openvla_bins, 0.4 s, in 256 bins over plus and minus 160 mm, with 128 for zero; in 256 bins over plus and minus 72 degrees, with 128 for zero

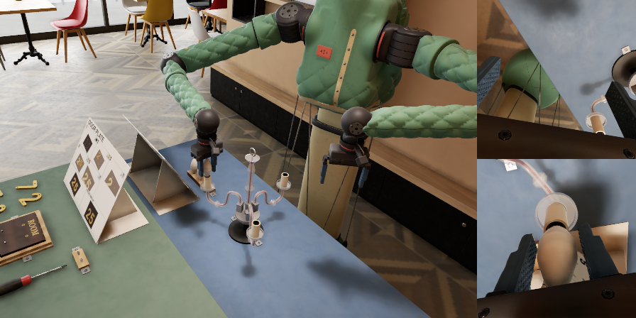R -117 43 1364, -4 83 55, -79 31 -53, 44. L 326 70 1150, -5 83 55, -99 -10 6, 110. Base. Camera 1028, 5 -83 -55

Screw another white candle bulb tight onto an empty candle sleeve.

128 128 128 131 61 84 102 128 128 128 128 128 128 255 128 128 128
